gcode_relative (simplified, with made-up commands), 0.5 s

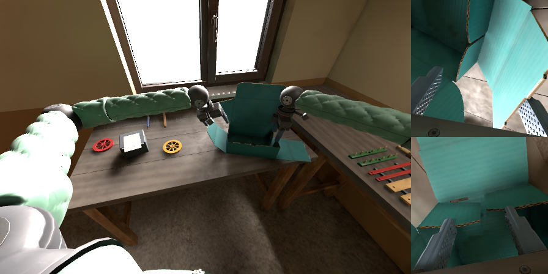R 798 -146 91, 1 0 -100, -99 -15 -1, 60. L 746 148 134, 39 -34 -85, -13 90 -42, 88. Base. Head 17 42. Camera 140 26 603, 71 22 -67, 29 -96 0

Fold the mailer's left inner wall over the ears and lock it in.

T1 G91 G1 X0.2 Y-0.3 Z-0.2 A0.0 B0.0 C0.0 S63.0
T2 G91 G1 X5.8 Y-36.4 Z17.8 A0.0 B-0.4 C-0.3 S87.7
